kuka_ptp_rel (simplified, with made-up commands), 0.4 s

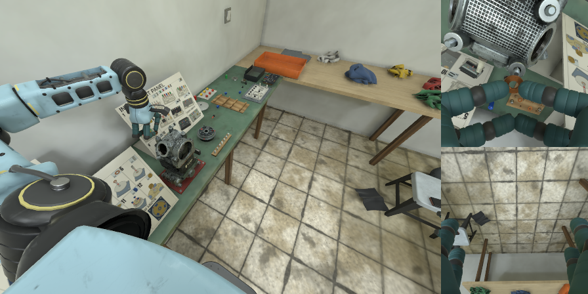R joints -13 92 31 128 90 -87 -51, 419 -340 1137, 34 0 -94, 0 100 0, 112, tips 19 -66 131, 19 66 131, -19 66 131, -19 -66 131. L joints 58 101 -60 112 92 -88 39, 352 484 1045, -2 6 -100, -90 -44 -1, 7, tips 18 11 109, 19 -13 109, -19 -6 108, -19 7 108. Torso joints 767. Base. Head 31 49. Camera 119 41 1465, 56 34 -75, 52 -85 0

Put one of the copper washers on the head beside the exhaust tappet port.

L: PTP_REL {A1 -0.17, A2 0.07, A3 -0.21, A4 0.26, A5 -0.09, A6 0.37, A7 0.21}
L: GRIP(0.0)
